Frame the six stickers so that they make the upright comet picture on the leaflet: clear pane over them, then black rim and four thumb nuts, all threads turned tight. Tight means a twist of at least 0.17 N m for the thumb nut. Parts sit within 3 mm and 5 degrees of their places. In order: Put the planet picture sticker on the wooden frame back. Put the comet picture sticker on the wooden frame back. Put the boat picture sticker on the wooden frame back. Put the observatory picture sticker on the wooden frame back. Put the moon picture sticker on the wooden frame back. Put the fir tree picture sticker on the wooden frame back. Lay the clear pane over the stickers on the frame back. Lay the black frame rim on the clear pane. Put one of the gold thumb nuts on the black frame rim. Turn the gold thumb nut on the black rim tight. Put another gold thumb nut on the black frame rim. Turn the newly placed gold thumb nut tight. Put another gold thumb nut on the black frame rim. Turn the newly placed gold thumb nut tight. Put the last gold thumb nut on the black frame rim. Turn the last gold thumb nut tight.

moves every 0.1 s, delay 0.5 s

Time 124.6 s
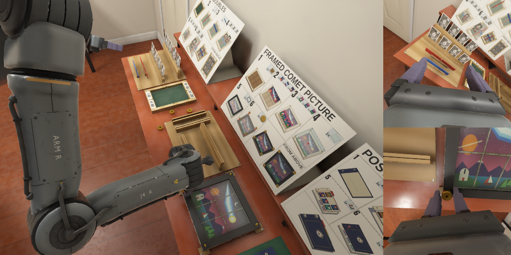C552 R493697333500600499571499430031e448602276 L409661501576553538560466428094e299603430

hold
hold
R500500500500500500493
hold
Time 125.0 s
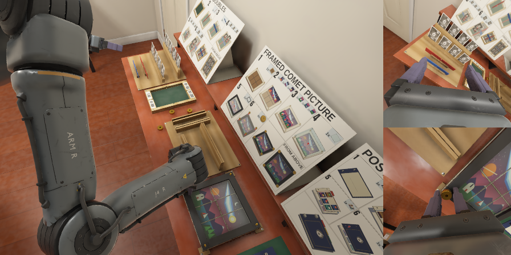C552 R493697332500600499596500474031e456598272 L409662501576553538560466428094e299603430

hold
R501500500500522500500e483509506
R501500500500544500500
R500500500500551500500e467519517
R500500500500551500500
R500500500500551500500e467519523
R500500501500551500500
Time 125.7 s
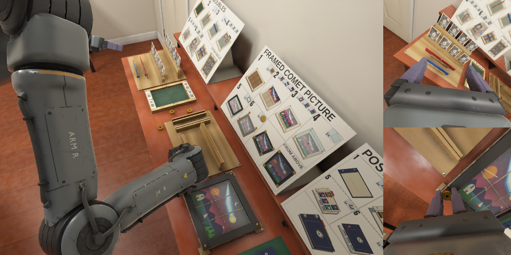C552 R493697333500600500597500476023e456598272 L409661501576553538560466428094e299603430

R500500501500551500500e470518530
R500500500500551500500
R500500501500550500500e472516536
R500500501500550500500
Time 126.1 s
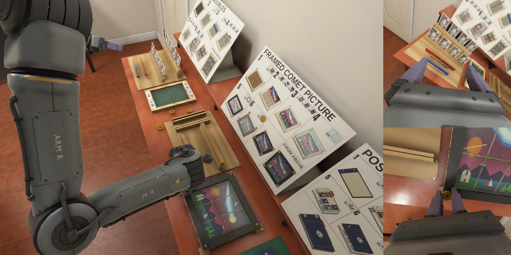C552 R493697332500600500548500412023e439608282 L409661501576553538560466428094e299603430

R500500501500551500500e475513542
R500500501500548500510
R500500501500530500508
R501500500500510500500
